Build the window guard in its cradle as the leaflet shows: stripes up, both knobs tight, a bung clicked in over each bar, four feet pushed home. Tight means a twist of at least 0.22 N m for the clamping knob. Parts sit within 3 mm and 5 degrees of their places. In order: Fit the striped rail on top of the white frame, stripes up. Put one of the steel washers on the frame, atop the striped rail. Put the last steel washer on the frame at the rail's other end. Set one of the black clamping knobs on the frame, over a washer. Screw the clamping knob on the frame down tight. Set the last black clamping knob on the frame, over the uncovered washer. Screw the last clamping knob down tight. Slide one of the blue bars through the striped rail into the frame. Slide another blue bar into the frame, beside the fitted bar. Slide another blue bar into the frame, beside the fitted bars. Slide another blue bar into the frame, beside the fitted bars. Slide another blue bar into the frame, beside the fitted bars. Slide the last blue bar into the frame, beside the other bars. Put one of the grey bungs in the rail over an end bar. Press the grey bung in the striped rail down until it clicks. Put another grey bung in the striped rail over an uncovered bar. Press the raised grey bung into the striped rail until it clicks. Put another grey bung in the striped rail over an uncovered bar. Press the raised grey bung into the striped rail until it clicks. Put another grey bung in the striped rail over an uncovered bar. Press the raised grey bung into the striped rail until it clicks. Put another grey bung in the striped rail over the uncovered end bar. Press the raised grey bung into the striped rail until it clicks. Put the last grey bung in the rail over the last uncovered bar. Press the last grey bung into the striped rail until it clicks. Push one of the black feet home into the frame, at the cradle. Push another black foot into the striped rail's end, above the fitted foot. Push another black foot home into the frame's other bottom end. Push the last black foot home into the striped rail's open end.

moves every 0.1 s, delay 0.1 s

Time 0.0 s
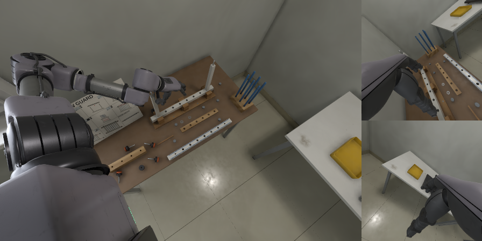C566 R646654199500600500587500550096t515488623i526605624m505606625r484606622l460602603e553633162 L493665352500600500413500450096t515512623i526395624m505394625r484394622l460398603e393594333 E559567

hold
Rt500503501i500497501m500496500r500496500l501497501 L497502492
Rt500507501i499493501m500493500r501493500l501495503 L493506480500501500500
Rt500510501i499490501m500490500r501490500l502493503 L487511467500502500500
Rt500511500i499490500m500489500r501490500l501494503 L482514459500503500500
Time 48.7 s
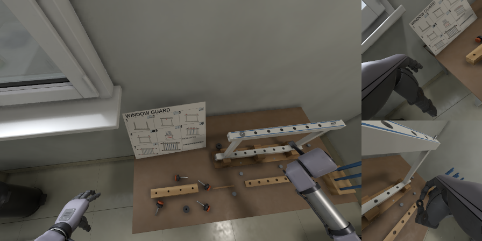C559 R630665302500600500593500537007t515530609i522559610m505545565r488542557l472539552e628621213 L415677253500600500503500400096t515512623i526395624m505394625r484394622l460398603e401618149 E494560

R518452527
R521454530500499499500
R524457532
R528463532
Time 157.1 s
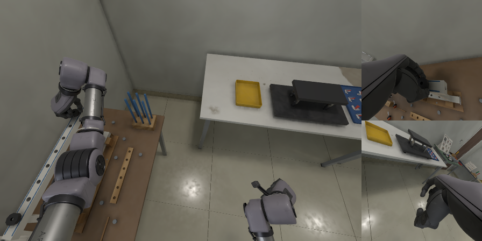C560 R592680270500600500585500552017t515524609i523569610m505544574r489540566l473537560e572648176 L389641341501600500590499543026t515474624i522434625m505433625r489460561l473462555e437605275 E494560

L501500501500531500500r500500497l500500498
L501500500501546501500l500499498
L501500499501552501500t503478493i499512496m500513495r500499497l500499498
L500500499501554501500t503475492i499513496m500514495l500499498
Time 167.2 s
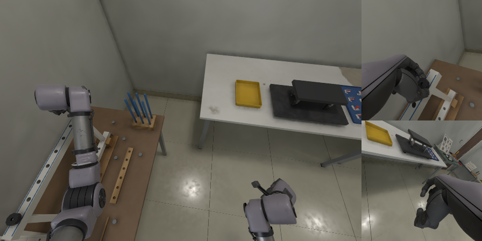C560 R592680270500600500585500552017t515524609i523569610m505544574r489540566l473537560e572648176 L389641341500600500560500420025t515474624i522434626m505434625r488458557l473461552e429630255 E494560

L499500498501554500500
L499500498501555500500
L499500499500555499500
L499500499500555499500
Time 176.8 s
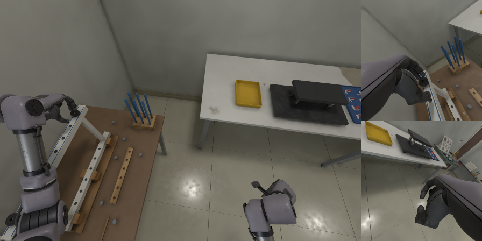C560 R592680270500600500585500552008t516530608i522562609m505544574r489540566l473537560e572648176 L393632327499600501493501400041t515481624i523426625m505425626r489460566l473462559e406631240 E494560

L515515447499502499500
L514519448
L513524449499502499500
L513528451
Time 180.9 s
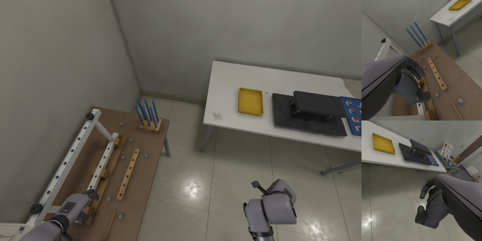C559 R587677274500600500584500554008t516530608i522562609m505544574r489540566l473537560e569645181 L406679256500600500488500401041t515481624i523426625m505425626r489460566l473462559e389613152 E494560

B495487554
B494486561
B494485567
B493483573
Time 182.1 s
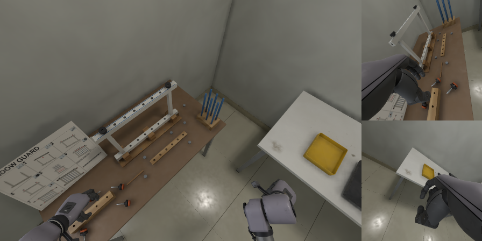C559 R585684278500600500580500560008t516530608i522562609m505544574r489540566l473537560e573652183 L406686247500600500495500400041t515481624i523426625m505425626r489460566l473462559e395620144 E494560

B492480586
B493481583
B493481579
B493482575
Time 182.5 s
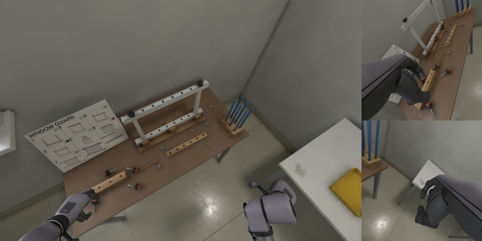C560 R593680275500600500582500558008t516530608i522562609m505544574r489540566l473537560e580648182 L413682249500600500492500400041t515481624i523426625m505425626r489460566l473462559e402616142 E494560

B493484571
B494486564
B494487558
B495488551
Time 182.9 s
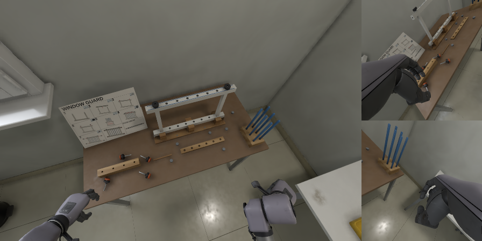C560 R590680272500600500583500556008t516530608i522562609m505544574r489540566l473537560e575648179 L410682249500600500490500400041t515481624i523426625m505425626r489460566l473462559e396616144 E494560

B495489545
B496491537
B497494528
B498496520
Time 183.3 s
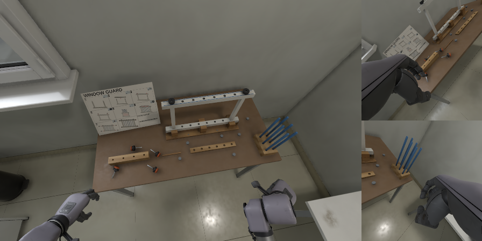C561 R591680267500600500585500553008t516530608i522562609m505544574r489540566l473537560e571648174 L411682252500600500486500401041t515481624i523426625m505425626r489460566l473462559e391616149 E494560

B499497512
hold
hold
hold
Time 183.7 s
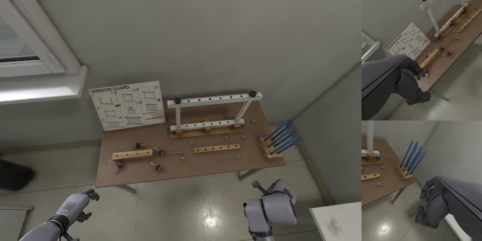C561 R592680266500600500586500551008t516530608i522562609m505544574r489540566l473537560e570648172 L411682254500600500484500401041t515481624i523426625m505425626r489460566l473462559e389616153 E494560

hold
hold
R508497510500498500500
R517494521500497500500
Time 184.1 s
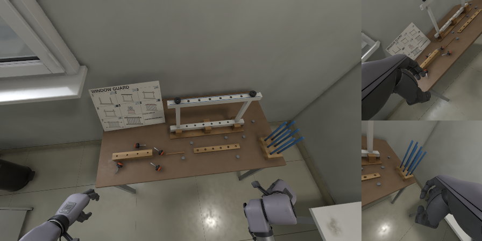C561 R592680266500600500586500551008t516530608i522562609m505544574r489540566l473537560e573648173 L411682254500600500484500401041t515481624i523426625m505425626r489460566l473462559e389616153 E494560

R526491533500495500500
R530491538500494500500
R533491541500493500500
R534491541500493500500
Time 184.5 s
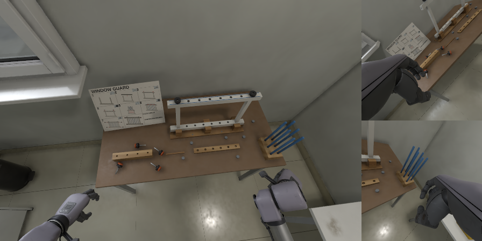C561 R604677281500600500581500558008t516530608i522562609m505544574r489540566l473537560e597644187 L411682254500600500484500401041t515481624i523426625m505425626r489460566l473462559e389616153 E494560

R534491541500493500500
R533492541500493500500
R533493541500493500500
R533493542501493500500
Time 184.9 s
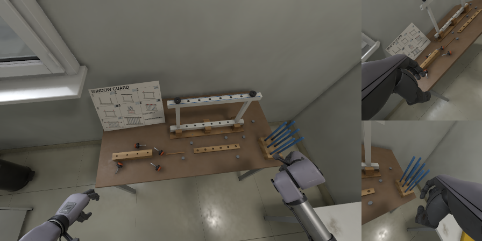C561 R617674296500600499576501565008t516530608i522562609m505544574r489540566l473537560e616634201 L411682254500600500484500401041t515481624i523426625m505425626r489460566l473462559e389616153 E494560

R533493541501493500500
R532493541501492499500
R531494539501492499500
R528495537501493500500
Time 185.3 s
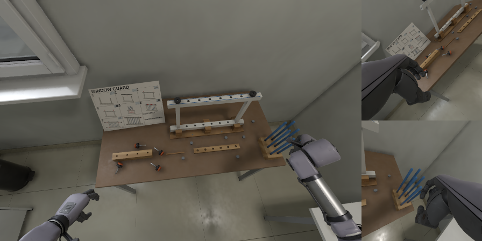C561 R632671314500600500568500574008t516530608i522562609m505544574r489540566l473537560e620629214 L411682254500600500484500401041t515481624i523426625m505425626r489460566l473462559e389616153 E494560

R523497530501495500500
R515499520500496499500
R507501509
hold
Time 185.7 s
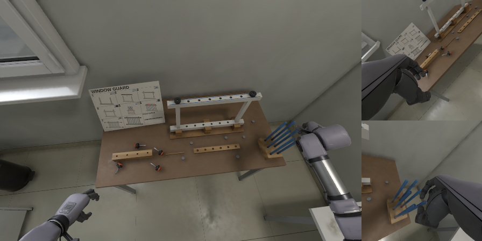C561 R639670323500600499563501577008t516530608i522562609m505544574r489540566l473537560e619629222 L411682254500600500484500401041t515481624i523426625m505425626r489460566l473462559e389616153 E494560

R499501500501500500500
hold
hold
hold
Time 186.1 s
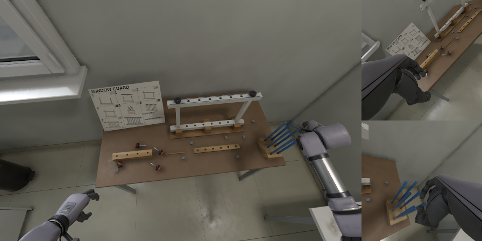C561 R639670323500600500563500578008t516530608i522562609m505544574r489540566l473537560e619629222 L411682254500600500484500401041t515481624i523426625m505425626r489460566l473462559e389616153 E494560

R500508501
R500517502
R499522501
R500519500
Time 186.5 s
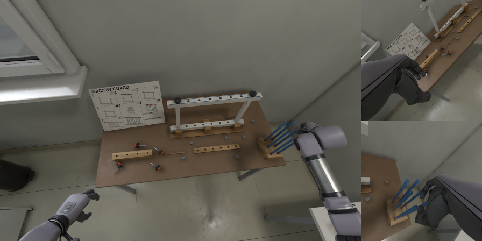C561 R639675324500600500563500578008t516530608i522562609m505544574r489540566l473537560e615632223 L411682254500600500484500401041t515481624i523426625m505425626r489460566l473462559e389616153 E494560

R501515500
R500510500
R499505500
hold
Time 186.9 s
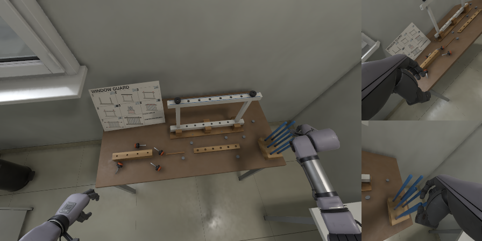C561 R639680324500600500563500578008t516530608i522562609m505544574r489540566l473537560e613634223 L411682254500600500484500401041t515481624i523426625m505425626r489460566l473462559e389616153 E494560

hold
Rt500502500i500499500
Rt500505500i500495500
hold
Ri500495500
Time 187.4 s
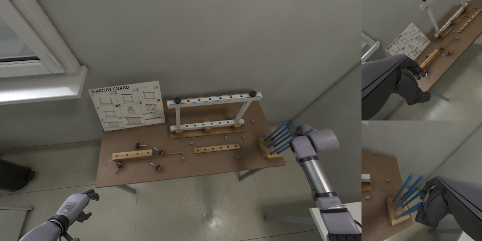C561 R639680324500600500563500578002t516534608i522558609m505544574r489540566l473537560e613634223 L411682254500600500484500401041t515481624i523426625m505425626r489460566l473462559e389616153 E494560

Rt500502500i500495500
Rt500502500i500495500
Rt500498500i500499500
Rt501505497i500495496m500500499r500500499l500500499
Rt501512494i499490492m500500497r500500497l500500497
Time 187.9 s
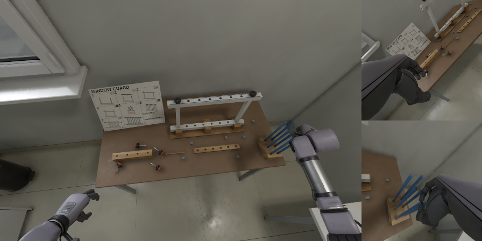C561 R639680324500600500563500578001t516534608i522555610m505544574r489540566l473537559e613634223 L411682254500600500484500401041t515481624i523426625m505425626r489460566l473462559e389616153 E494560

Ri499490493
Rt502514494i499488493m500500497r500500497l500500497
Rt502510496i499491495m500500497r500500497l500500498
Rt503507497i500493496m500500497l500500498
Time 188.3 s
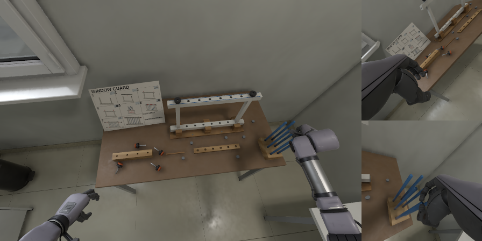C561 R639680324500600500563500578000t514535608i522555610m505544570r489540562l473537556e613634223 L411682254500600500484500401041t515481624i523426625m505425626r489460566l473462559e389616153 E494560

Rm500500497r500500497l500500498
Rm500500497r500501497l500501498
R500498500m500500497l500501498
R500488500
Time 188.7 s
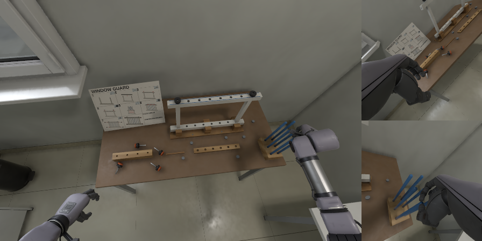C561 R639679324500600500563500578000t515535608i522556610m505544566r488541558l473538553e613634223 L411682254500600500484500401041t515481624i523426625m505425626r489460566l473462559e389616153 E494560

R500476500m500500497r500501498l500501498
R501468500t502508496i499492495m500501498
R498467501500499500500m500501498
R485470505499495500500t502510496i499490494r500501499l500501499
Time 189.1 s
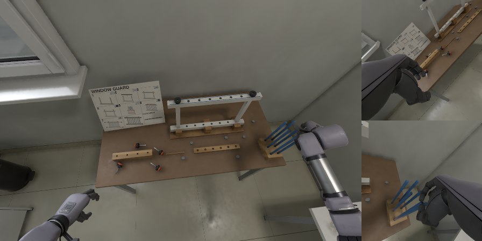C561 R639668324500600501563500578000t515535608i522555610m505545563r488542557l473539551e619629222 L411682254500600500484500401041t515481624i523426625m505425626r489460566l473462559e389616153 E494560

R470473510499491500500t503511495i499488493
R460474514500488500500t503513494i499487492r500501499
R457472516500487500500t504514492i499486490l500501500
R458467517500487500500t504516491i499484488
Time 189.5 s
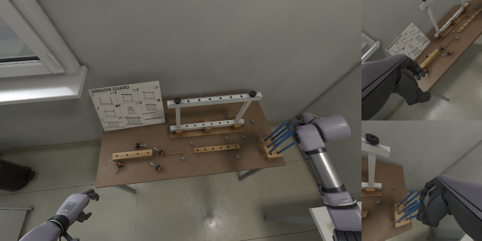C561 R625657329500600500551500586000t515535608i522555610m505545563r488543556l472540551e614632228 L411682254500600500484500401041t515481624i523426625m505425626r489460566l473462559e389616153 E494560

R461463517500487500500
R465459517500487500500
R469456517500488500500
R473455517499489501500
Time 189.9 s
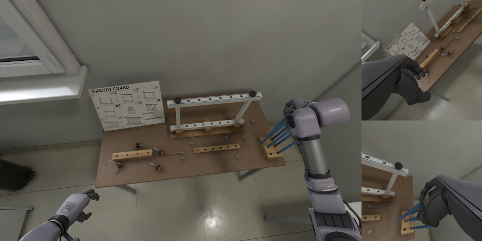C561 R609639337501600501533499594000t514535608i522555610m505545563r488543556l472541551e605634241 L411682254500600500484500401041t515481624i523426625m505425626r489460566l473462559e389616153 E494560

R475453518499489500500
R478453519500489500500
R479452519500490500500
R481452520500490500500
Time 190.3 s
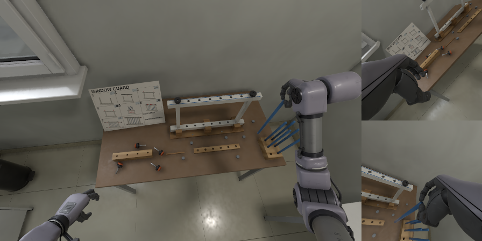C561 R601622343500600500520500598000t514535608i522555610m505545563r488543556l472541551e595628259 L411682254500600500484500401041t515481624i523426625m505425626r489460566l473462559e389616153 E494560

R482452522500491500500
R482453523500491500500
R482453525500491500500
R482455529500491500500
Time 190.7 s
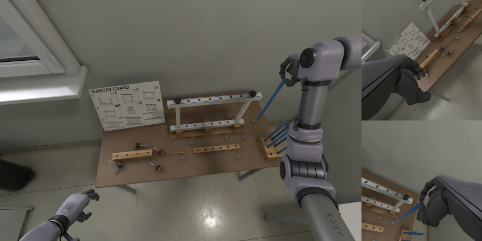C561 R592600354500600500505500600000t514535608i522555610m505545563r488543556l472541551e584614276 L411682254500600500484500401041t515481624i523426625m505425626r489460566l473462559e389616153 E494560

R482459532500492500500
R481468534500493500500
R481478534501493500500
R482490531501494499500
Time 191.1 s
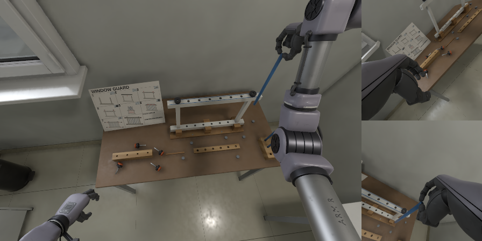C561 R585588368500600500494500600000t514535608i522555610m505545563r488543556l472541551e574596287 L411682254500600500484500401041t515481624i523426625m505425626r489460566l473462559e389616153 E494560

R483500528501495499500
R487507521501497500500
R492510513501498500500
R497508506
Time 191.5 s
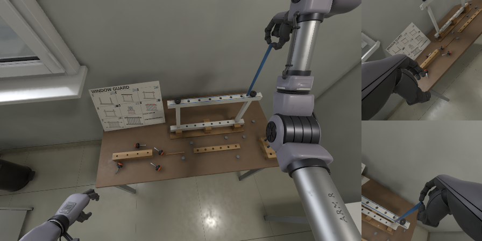C561 R580590376500600500490500599000t514535608i522555610m505545563r488543556l472541551e569590290 L411682254500600500484500401041t515481624i523426625m505425626r489460566l473462559e389616153 E494560

hold
hold
R500501500
hold
